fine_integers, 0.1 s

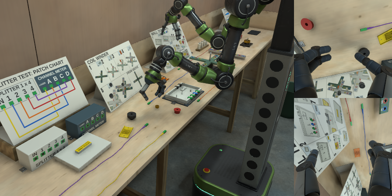R 614 -79 252, 0 0 -100, -98 17 0, 126, tips 0 -74 146, 12 72 147, -12 72 147. L 359 530 111, 0 0 -100, 31 95 0, 54, tips 0 36 134, 12 -35 135, -12 -35 136. Base. Camera -313 1597 785, 49 -74 -47, -83 -56 2
61401,-7930,25180,20175,-24072,46,12610,0,-7365,14579,1152,7156,14695,-1151,7167,14735,35906,53024,11066,4939,31002,-59,5427,0,3621,13418,1151,-3537,13518,-1152,-3495,13566,0,0,0

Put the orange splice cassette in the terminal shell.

61410,-7880,25141,20174,-24073,43,12610,0,-7288,14576,1151,7180,14691,-1152,7194,14680,35907,53023,11068,4939,31001,-59,5427,0,3621,13418,1151,-3537,13518,-1151,-3495,13566,0,0,0
